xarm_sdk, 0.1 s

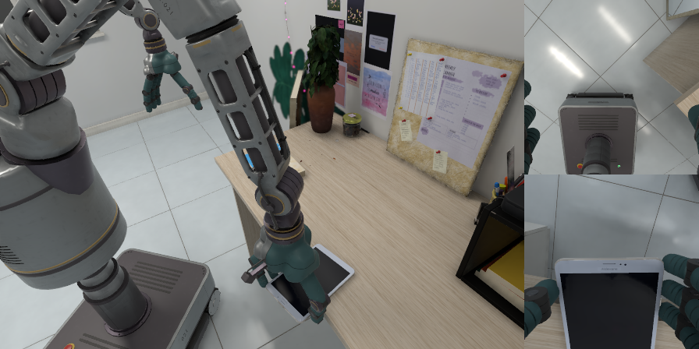R -4 -780 17, 0 0 -100, 54 84 0, 134, tips 0 -84 232, 37 77 234, 0 78 234, -37 78 235. L 646 -90 215, 0 0 -100, 0 -100 0, 202, tips 0 120 232, 37 -117 234, 0 -117 234, -37 -117 234. Camera -424 -939 747, 73 33 -60, 31 -94 -13
right.set_servo_cartesian([-3.8, -780.3, 16.7, 179.7, 0.2, 147.0])
right.set_gripper_position(564)
right.move_thumb(0.0, -84.5, 232.0)
right.move_index(36.8, 77.1, 234.4)
right.move_middle(0.0, 77.7, 234.4)
right.move_ring(-36.8, 77.9, 234.5)
left.set_servo_cartesian([646.2, -89.7, 214.9, -179.9, 0.1, 0.0])
left.set_gripper_position(850)
left.move_thumb(0.0, 119.6, 231.8)
left.move_index(36.8, -116.9, 234.5)
left.move_middle(0.0, -116.9, 234.5)
left.move_ring(-36.8, -116.9, 234.5)

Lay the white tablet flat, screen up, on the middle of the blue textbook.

right.set_servo_cartesian([-3.8, -780.7, 26.5, 179.5, 0.1, 147.0])
right.set_gripper_position(500)
right.move_thumb(0.0, -61.4, 232.0)
right.move_index(36.9, 65.1, 234.4)
right.move_middle(0.0, 63.7, 234.4)
right.move_ring(-36.9, 63.9, 234.5)
left.set_servo_cartesian([646.2, -89.8, 215.0, -180.0, 0.1, 0.0])
